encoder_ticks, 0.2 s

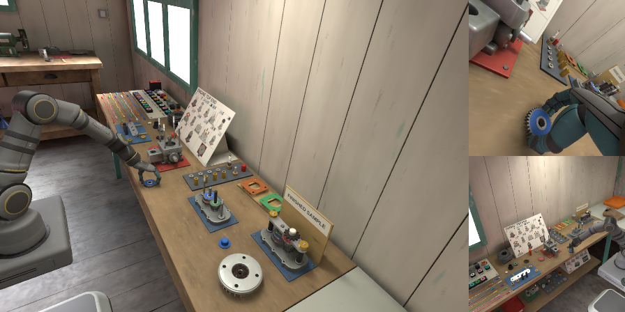R joints -40 30 -12 109 -52 34 105, 497 150 16, 1 0 -100, 85 -53 0, 43, tips 13 11 104, 20 67 105, 5 67 105. Torso joints 461. Base. Camera 248 -804 726, 50 70 -51, 84 -54 8
1593,2391,1914,3284,1454,2438,3241,43,13,11,104,20,67,105,5,67,105,461,0,0,2048

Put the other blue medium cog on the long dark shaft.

1593,2391,1914,3283,1455,2438,3239,28,13,22,104,20,62,105,5,62,104,461,0,0,2048
